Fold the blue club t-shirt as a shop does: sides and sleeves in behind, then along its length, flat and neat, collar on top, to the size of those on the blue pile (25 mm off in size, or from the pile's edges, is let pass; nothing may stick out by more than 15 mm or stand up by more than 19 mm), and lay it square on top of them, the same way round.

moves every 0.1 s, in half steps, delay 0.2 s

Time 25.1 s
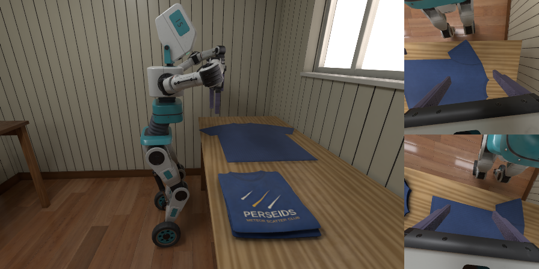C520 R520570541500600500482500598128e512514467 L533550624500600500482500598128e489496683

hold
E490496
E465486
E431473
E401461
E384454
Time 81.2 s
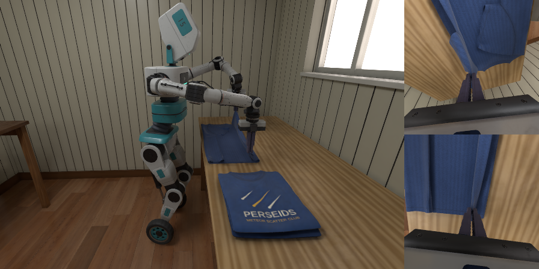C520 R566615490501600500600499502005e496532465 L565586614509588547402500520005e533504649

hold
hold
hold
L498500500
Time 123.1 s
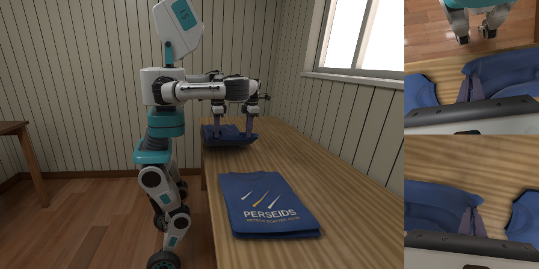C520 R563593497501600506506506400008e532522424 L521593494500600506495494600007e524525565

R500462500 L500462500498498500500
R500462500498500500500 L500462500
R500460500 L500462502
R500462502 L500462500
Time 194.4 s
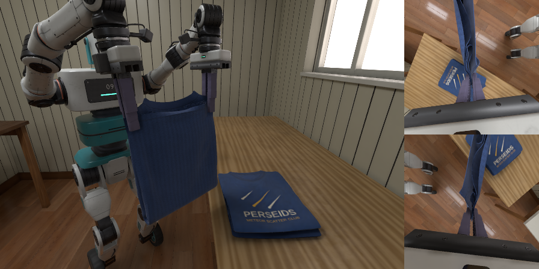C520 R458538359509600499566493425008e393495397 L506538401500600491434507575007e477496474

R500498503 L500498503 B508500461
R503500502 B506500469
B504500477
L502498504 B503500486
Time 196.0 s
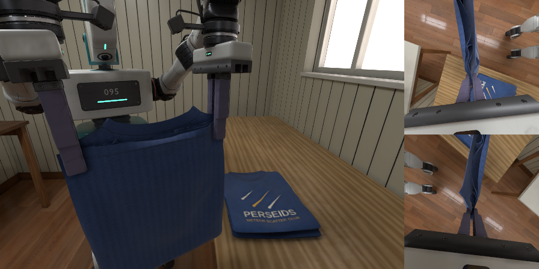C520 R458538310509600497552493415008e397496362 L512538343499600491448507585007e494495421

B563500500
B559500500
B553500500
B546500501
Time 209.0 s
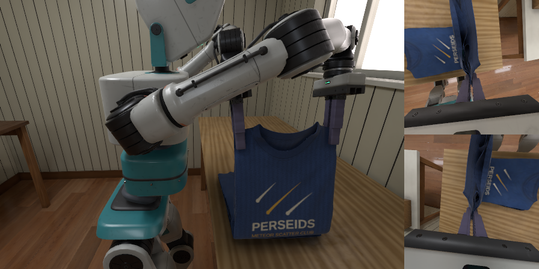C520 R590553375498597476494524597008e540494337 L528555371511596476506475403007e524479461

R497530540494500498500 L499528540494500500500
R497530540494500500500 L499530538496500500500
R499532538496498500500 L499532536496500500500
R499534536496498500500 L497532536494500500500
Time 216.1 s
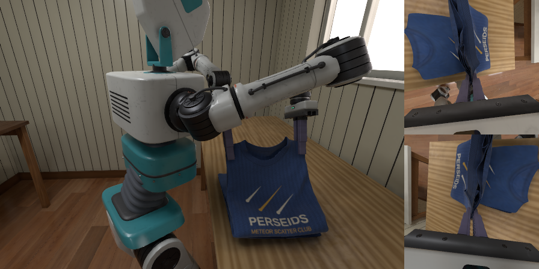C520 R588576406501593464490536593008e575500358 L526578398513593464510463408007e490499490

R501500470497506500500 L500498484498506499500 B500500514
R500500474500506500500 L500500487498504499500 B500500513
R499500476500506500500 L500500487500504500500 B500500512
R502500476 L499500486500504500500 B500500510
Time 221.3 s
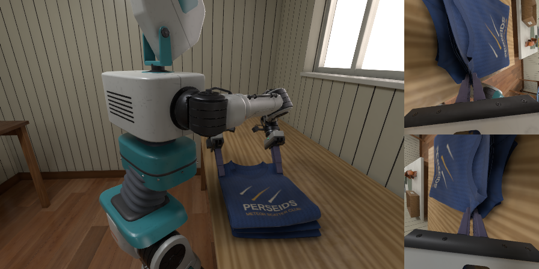C520 R586614436502574432495568574008e565533417 L523614430514573433504432427008e458544520

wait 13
L500512506
hold
hold
hold
hold
hold
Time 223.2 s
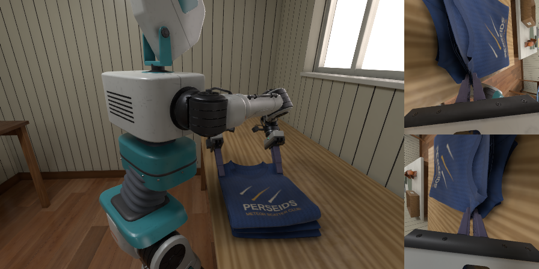C520 R586614436503574432495568574008e565533417 L523614430514573433504432427008e457544521

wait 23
R500500503 L500502506
R500492503501500501522 L500494506506500503522
R502492504 L499496504
L500500503
L500502503
hold
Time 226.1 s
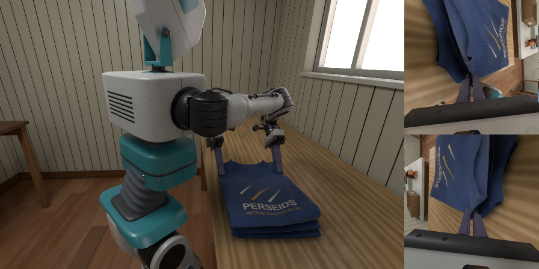C520 R586613437502574432495568573008e566533416 L523613430514573433505432426007e458543521

hold
R500504500
R499502504503500500500 L500502506
R499502510504500501500 L500502511503500500500
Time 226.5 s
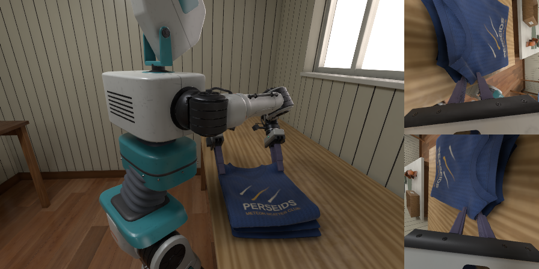C520 R586613437502574433495567574030e566532416 L523613431514574434505433426030e458542521

R499500516504500501500 L499500518506500500500
R499500518504500501500 L498500520507500501500
R498498520506500500500 L499498521507500501500
R498498523507500501500 L499498521506500500500
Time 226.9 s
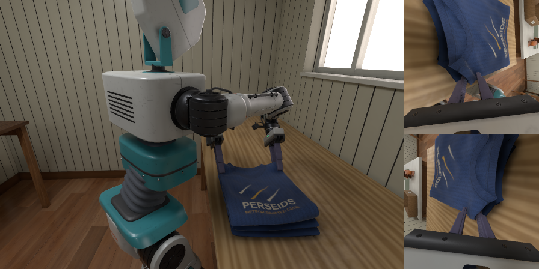C520 R586612439502576435495565575030e565532417 L523612433513576436505435424030e457541521

R498496526507500501500 L499496524506500500500
R498498526507500501500 L498496526507500501500
R498498526508500500500 L498498526508500500500
R499500527508500500500 L498500528508500500500
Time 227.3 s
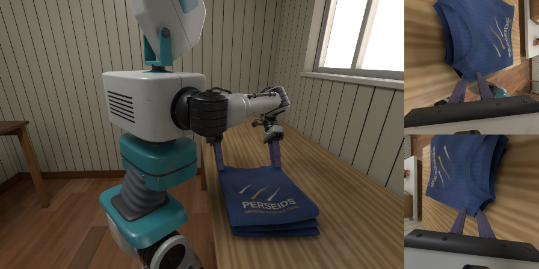C520 R585612444501578438494562578030e564532418 L523612438513578439505438422030e456539522

R498498531508500500500 L497498530510500501500
R498498531508500500500 L498496531510500501500
R500494530510500501500 L500494530510500501500
R500492530510500501500 L498492528510500501500
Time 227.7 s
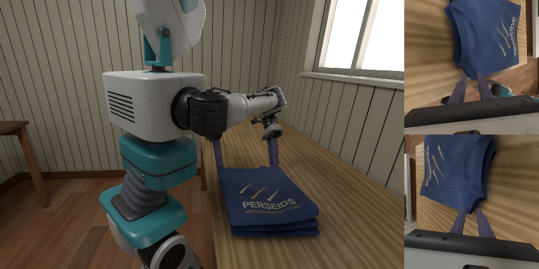C520 R585611451501583444494556582030e562532421 L522611445513583445505444417030e455535523

R499486527511500500500 L497486527510500501500
R499482521511500500500 L496482521510500501500
R500476514511500500500 L499478513510500501500
R500474508510500501500e516464482 L499474507510500501500e505462494
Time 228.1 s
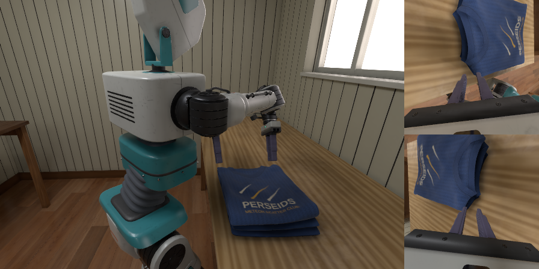C520 R585609457501587450494550587030e560531422 L522609451513587451506451413030e453531524

R502470504510500501500 L499470504510500501500
R502468504510500501500 L499468504510500501500
R500468503507500501500 L499468501508500500500
R500468503507500501500 L499470501507500501500
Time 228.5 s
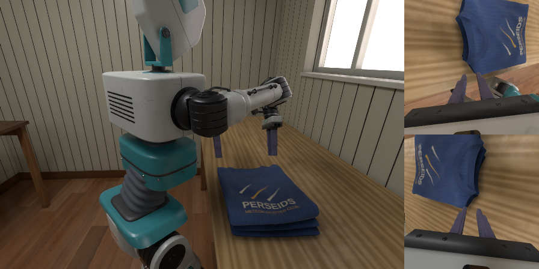C520 R585603459501590457494543590030e564524418 L521603452512590458506457410030e454523523

R500470503 L499472501506500503500
R500476500504502501500 L501474501504500501500
R500486500 L500484500
hold
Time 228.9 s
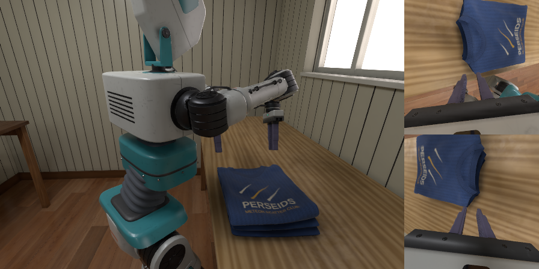C520 R585596459500592462494538592030e566518414 L521596453512592463507462408030e455517522

hold
hold
hold
hold
B500500494
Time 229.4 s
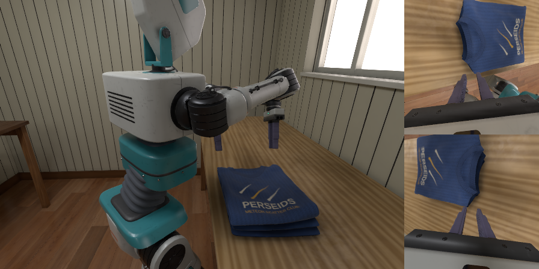C520 R585595459500593463494537593030e567517413 L521595453511592464507463407030e455516522

B500500482
B500500470
R503500497 B500500459
L501500498501502498500 B500500448
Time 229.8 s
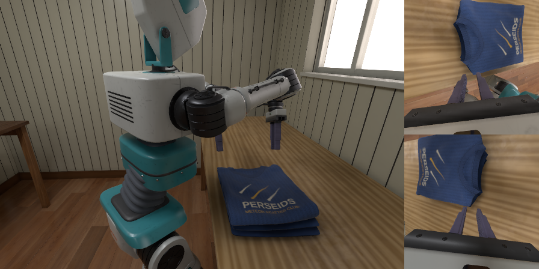C520 R586595456499593462496538593030e567517411 L522595451511592463504463407030e458516522

R500500497 B500500439
L501500498 B500500433
R501500498 B500500429
B500500426
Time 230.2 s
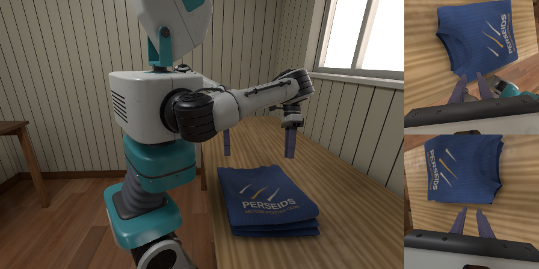C520 R594595432492593463513537592030e568517393 L530595438504592462487463408030e476516520

B500500425
B500500426
B500500429
L500500500 B500500435
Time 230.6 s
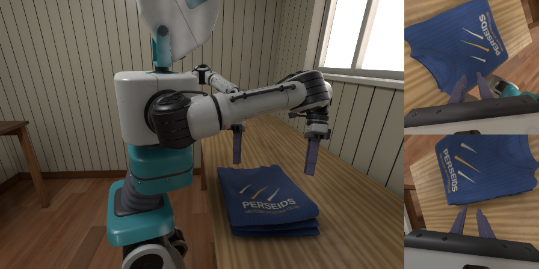C520 R598595399484593466533537587030e563517368 L537595420496593462466463413030e503516512

B500500443
B500500452
R500500502 B500500463
B500500474
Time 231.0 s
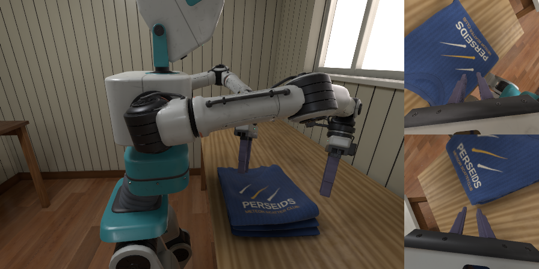C520 R595595375478593470548537580030e554517347 L539595406489593464452463420030e524516500

R500500502 L500500502 B500500486
R500500504
L500500502
hold
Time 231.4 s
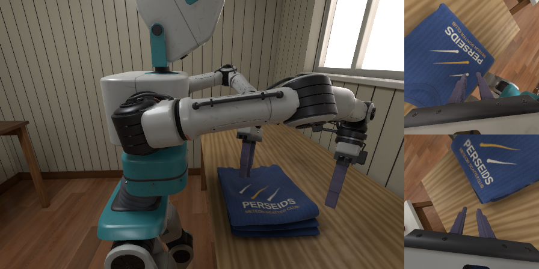C520 R592595363476593472554537575030e549517339 L539595399486593465445463425030e532516494

hold
hold
R498500504502508496500
R494500508502516494500
R492500507504522492500
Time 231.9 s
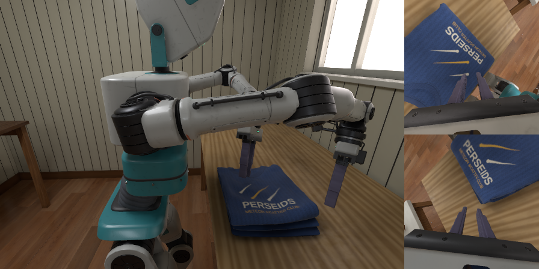C520 R592595364476593471554537575030e549517339 L539595399486593465445463425030e532516495

R491500509505524490503
R491500509505528488500
R489502511507530488500
R487504511507532486500
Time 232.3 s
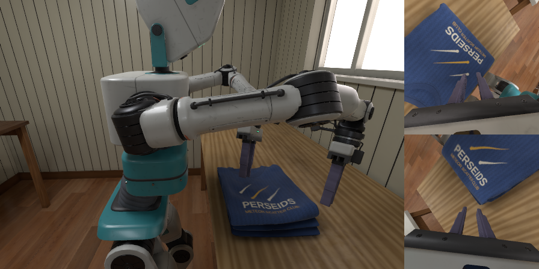C520 R591595365477595477565533568030e549515334 L539595399486592465445463425030e532516495

R487504511507534486500
R487504511507534486500
R487504513507534486500
R487506513507534486500
